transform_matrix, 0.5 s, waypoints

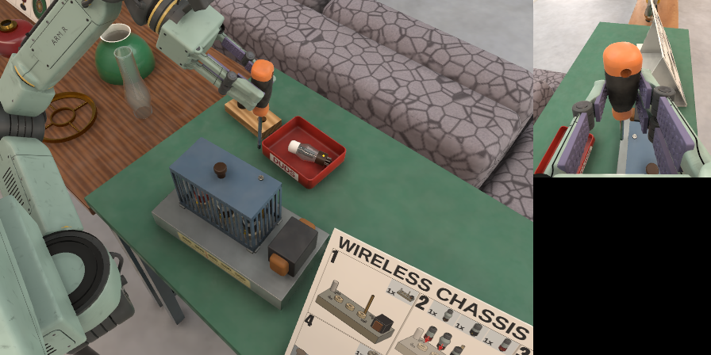R 585 67 381, 41 -78 -48, -90 -44 -5, 32. Base. Camera 324 -357 833, 32 49 -81, 83 -56 -2
matrix: 0.176 -0.896 0.408 0.585 -0.448 -0.442 -0.777 0.067 0.877 -0.046 -0.479 0.381; gripper: 0.032
base: 0.000 0.000 0.000

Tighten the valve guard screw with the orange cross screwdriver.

matrix: 0.174 -0.899 0.402 0.566 -0.356 -0.438 -0.825 0.056 0.918 0.000 -0.396 0.363; gripper: 0.000
